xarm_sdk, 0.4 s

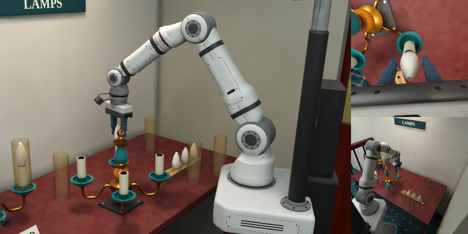R 576 -135 232, 0 0 -100, 82 -57 -1, 47. Camera 92 1384 809, 16 -94 -30, -98 -18 4
arm.set_servo_cartesian([576.4, -135.2, 232.3, -179.7, 0.0, 55.2])
arm.set_gripper_position(365)

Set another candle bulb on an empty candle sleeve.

arm.set_servo_cartesian([545.1, -163.2, 280.6, -179.8, 0.0, 65.1])
arm.set_gripper_position(442)
